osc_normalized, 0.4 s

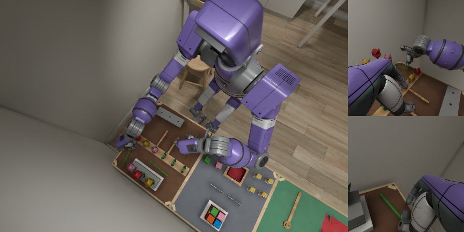R 662 -125 48, 17 26 -95, 80 -60 -2, 7, tips 17 31 106, 18 62 108, 6 43 74, -10 40 66. L 404 64 216, -17 -47 -87, -93 36 -1, 20, tips 15 -22 125, 15 -71 125, 6 -44 75, -10 -40 66. Base. Camera 512 169 998, -19 -26 -95, -74 67 -4

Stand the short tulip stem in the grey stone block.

[0.063, 0.024, -0.170, -0.058, 0.007, -0.262, 0.87, 0.000, 0.000, 0.000, 0.000, 0.000, 0.000, 0.000, 0.000, 0.000, 0.000, 0.000, 0.000, 0.000, 0.000, 0.000, 0.000, 0.000, 0.000, 0.59, 0.000, 0.000, 0.000, 0.000, 0.000, 0.000, 0.000, 0.000, 0.000, 0.000, 0.000, 0.000, 0.000, 0.000, 0.000]
